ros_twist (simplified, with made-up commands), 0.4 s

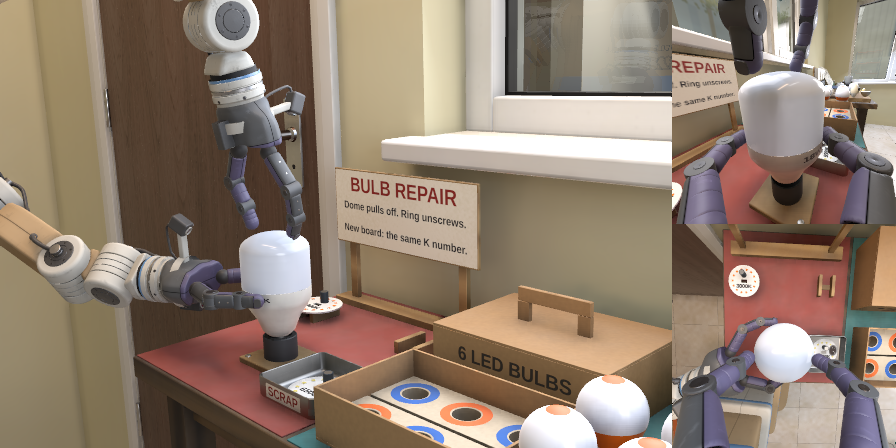R 439 -128 176, 21 1 -98, 10 -99 1, 66, tips 0 -42 146, 0 40 147. L 438 -124 93, 53 -85 0, -85 -53 0, 82, tips 0 50 146, 0 -48 147. Base. Camera -3 -913 361, 55 81 -21, 82 -57 -4

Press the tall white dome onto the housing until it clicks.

right_twist: {linear: {x: -0.010, y: -0.025, z: 0.063}, angular: {x: 0.00, y: 0.00, z: 0.00}}
right_gripper: {position: 0.081}
right_thumb: {thumb_x: 0.000, thumb_y: 0.000, thumb_z: 0.000}
right_index: {index_x: 0.000, index_y: 0.001, index_z: 0.000}
left_twist: {linear: {x: -0.006, y: 0.007, z: 0.000}, angular: {x: 0.00, y: 0.00, z: 0.00}}
left_gripper: {position: 0.107}
left_thumb: {thumb_x: 0.000, thumb_y: 0.026, thumb_z: 0.000}
left_index: {index_x: 0.000, index_y: -0.028, index_z: 0.001}
cmd_vel: {linear: {x: 0.000, y: 0.000}, angular: {z: 0.000}}
